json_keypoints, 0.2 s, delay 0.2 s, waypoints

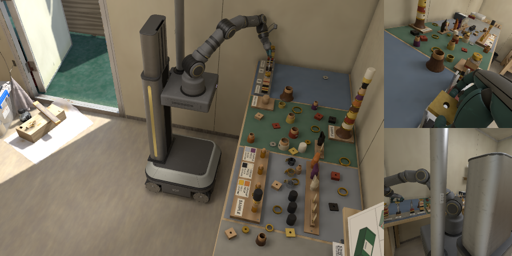R 464 325 132, 42 10 -90, 12 -99 -6, 20, tips 14 17 91, 14 61 92, 5 37 54. Base. Camera 447 -1571 1318, -17 69 -70, 97 25 1
{"arm": {"points": [413.3, 313.5, 240.7, 461.2, 345.2, 133.5, 465.9, 305.5, 131.2], "thumb": [13.7, 16.6, 90.5], "index": [13.7, 61.2, 91.6], "middle": [5.5, 37.4, 54.5]}, "base": [0.0, 0.0, 0.000]}

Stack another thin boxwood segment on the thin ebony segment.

{"arm": {"points": [414.0, 311.0, 226.8, 461.3, 336.6, 118.8, 464.4, 311.7, 117.2], "thumb": [13.6, 19.1, 89.6], "index": [14.8, 57.0, 90.5], "middle": [5.5, 37.4, 54.0]}, "base": [-1.0, 0.7, 0.000]}
